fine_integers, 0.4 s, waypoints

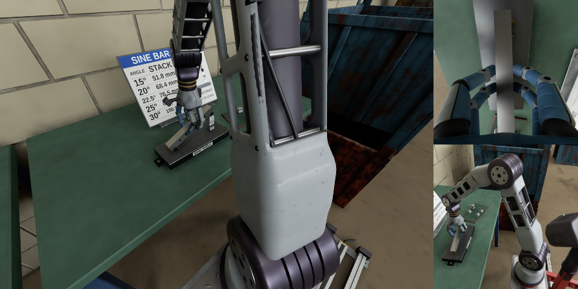R 751 -151 98, 1 4 -100, 100 1 1, 23, tips 18 -21 146, 18 18 146, -18 18 146, -18 -21 146. Camera 284 134 480, 55 -50 -67, -67 -74 0
75120,-15127,9805,-21970,-22095,-584,2299,1839,-2134,14595,1843,1765,14619,-1842,1792,14595,-1842,-2109,14602

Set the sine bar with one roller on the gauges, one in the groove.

75087,-15122,9405,-21977,-22071,-559,2612,1839,-2405,14541,1842,2046,14620,-1842,2072,14596,-1842,-2343,14602
